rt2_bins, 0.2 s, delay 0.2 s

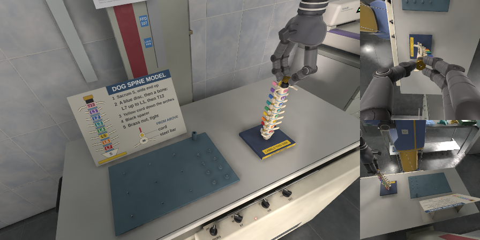R 586 -334 308, -1 0 -100, 99 -10 -1, 14, tips 0 -20 176, 15 16 177, -15 16 177. Base. Camera 264 183 616, 69 -27 -67, -44 -89 -9

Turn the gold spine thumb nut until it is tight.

0 128 128 128 128 128 128 216 128 126 127 128 130 128 128 130 128 128 128 128
